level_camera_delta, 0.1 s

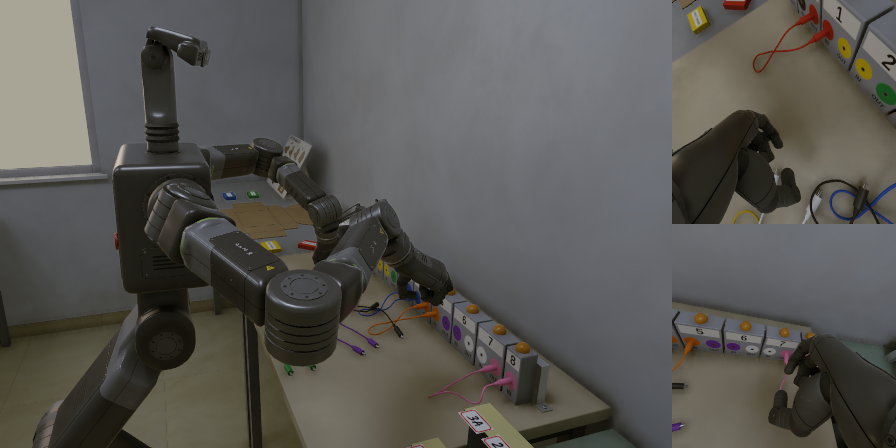R 176 460 954, 1 95 31, 100 0 -2, 12, tips 17 28 106, 18 66 108, 6 43 74, -10 40 66, -21 39 59. L 18 589 1349, 31 90 -29, 28 -38 -88, 16, tips 17 -25 106, 17 -69 108, 6 -44 74, -10 -40 66, -21 -39 59. Base. Camera 652, 0 30 95, 100 -1 0

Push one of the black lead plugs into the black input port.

R500500500500500500499t500500500i500500500m500500500r500500500l500500500 L501496497501505500499t500499500i500501500m500500500r500500500l501500499 B500500500
